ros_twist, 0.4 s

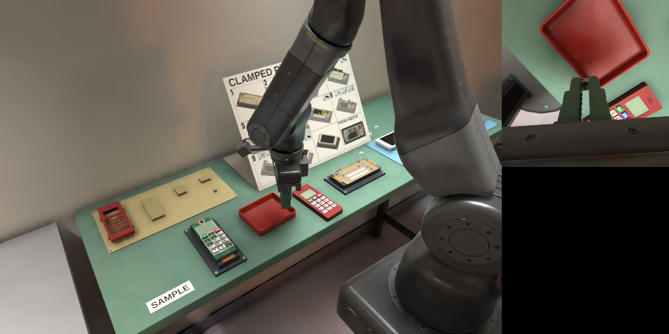R 396 74 62, 0 -1 -100, 88 -48 0, 8. Base. Camera -87 442 594, 70 -41 -58, -53 -85 -4

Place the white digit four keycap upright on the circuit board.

twist: {linear: {x: 0.008, y: 0.280, z: -0.001}, angular: {x: 0.01, y: 0.01, z: 0.98}}
gripper: {position: 0.008}
cmd_vel: {linear: {x: 0.000, y: 0.000}, angular: {z: 0.000}}
